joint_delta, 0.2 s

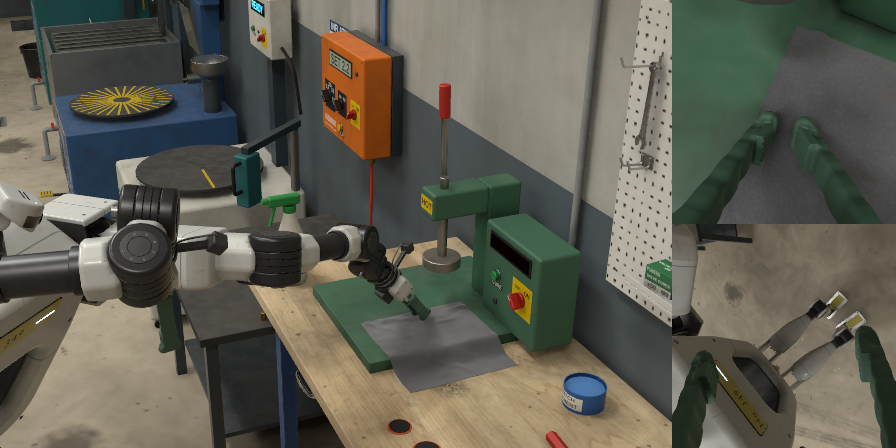R joints 169 8 -137 67 83 89 66, 472 -19 1383, -34 41 -85, 67 -53 -52, 124. L joints 122 10 106 76 39 -12 65, 604 834 950, 33 55 -76, 86 -51 0, 15. Torso joints 427. Camera 1227 -984 2064, -38 82 -42, 91 42 -1

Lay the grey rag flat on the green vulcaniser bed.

R499500503499497502500500 L496526496497510484483501
